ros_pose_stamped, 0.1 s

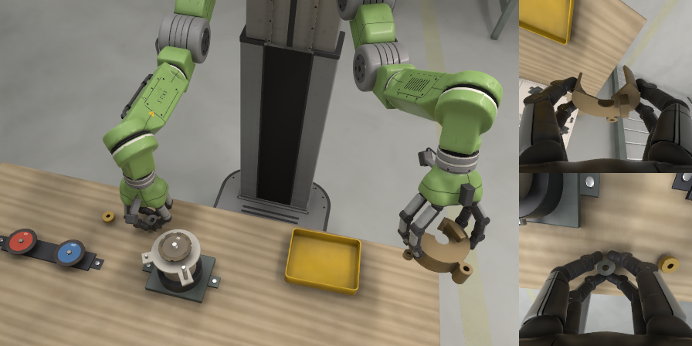R 479 -185 22, 0 -1 -100, 17 -99 1, 4, tips 18 -10 146, 18 10 147, -18 8 146, -18 -6 146. L 483 377 197, 34 15 -93, -43 90 -1, 80, tips 19 49 146, 18 -47 147, -18 -47 147, -18 49 147. Base. Camera 941 148 859, -61 -13 -78, -25 97 3
right_pose: {position: {x: 0.4785, y: -0.1853, z: 0.0224}, orientation: {x: 0.996, y: 0.084, z: -0.001, w: 0.004}}
right_gripper: {position: 0.0044}
right_thumb: {thumb_x: 0.0184, thumb_y: -0.0103, thumb_z: 0.1459}
right_index: {index_x: 0.0184, index_y: 0.0101, index_z: 0.1469}
right_middle: {middle_x: -0.0184, middle_y: 0.0076, middle_z: 0.1464}
right_ring: {ring_x: -0.0184, ring_y: -0.0060, ring_z: 0.1463}
left_pose: {position: {x: 0.4832, y: 0.3771, z: 0.1969}, orientation: {x: -0.217, y: 0.957, z: 0.038, w: 0.186}}
left_gripper: {position: 0.0803}
left_thumb: {thumb_x: 0.0186, thumb_y: 0.0488, thumb_z: 0.1462}
left_index: {index_x: 0.0184, index_y: -0.0474, index_z: 0.1465}
left_middle: {middle_x: -0.0184, middle_y: -0.0474, middle_z: 0.1465}
left_ring: {ring_x: -0.0184, ring_y: 0.0493, ring_z: 0.1465}
base: {forward: 0.0000, left: 0.0000, turn_left: 0.000}

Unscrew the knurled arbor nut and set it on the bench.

right_pose: {position: {x: 0.4785, y: -0.1852, z: 0.0171}, orientation: {x: 0.996, y: 0.084, z: 0.001, w: 0.004}}
right_gripper: {position: 0.0000}
right_thumb: {thumb_x: 0.0179, thumb_y: -0.0066, thumb_z: 0.1444}
right_index: {index_x: 0.0194, index_y: 0.0049, index_z: 0.1449}
right_middle: {middle_x: -0.0174, middle_y: 0.0044, middle_z: 0.1453}
right_ring: {ring_x: -0.0174, ring_y: -0.0009, ring_z: 0.1442}
left_pose: {position: {x: 0.4833, y: 0.3770, z: 0.1973}, orientation: {x: -0.217, y: 0.957, z: 0.038, w: 0.187}}
left_gripper: {position: 0.0653}
left_thumb: {thumb_x: 0.0178, thumb_y: 0.0179, thumb_z: 0.1412}
left_index: {index_x: 0.0224, index_y: 0.0036, index_z: 0.1325}
left_middle: {middle_x: -0.0144, middle_y: 0.0026, middle_z: 0.1325}
left_ring: {ring_x: -0.0144, ring_y: -0.0037, ring_z: 0.1315}
base: {forward: -0.0001, left: -0.0001, turn_left: 0.000}
